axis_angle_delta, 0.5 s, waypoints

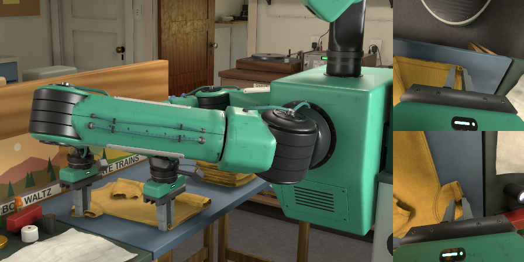R 670 170 14, 0 1 -100, -1 100 1, 17. L 435 117 14, 1 -5 -100, 2 100 -5, 17. Base. Camera -310 1120 579, 53 -81 -25, -84 -55 1

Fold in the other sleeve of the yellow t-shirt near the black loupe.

right position: 0.0 -0.6 -0.3; rotation: -0.72 -0.16 -0.67 0.5; gripper: 0.8
left position: 0.0 -0.5 -0.2; rotation: -0.36 0.84 -0.41 0.1; gripper: 0.8
base: 0.0 0.0 0.0
